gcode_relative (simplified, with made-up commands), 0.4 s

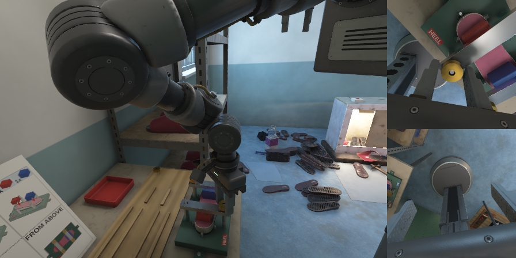R 377 -89 537, 0 0 -100, 0 -100 0, 110. L 180 387 101, 0 0 -100, 100 -8 0, 36. Base. Camera -137 632 488, 82 -43 -38, -48 -87 -6

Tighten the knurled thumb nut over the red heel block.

T2 G91 G1 X0.1 Y-0.3 Z0.2 A-0.3 B0.0 C50.6 S36.0
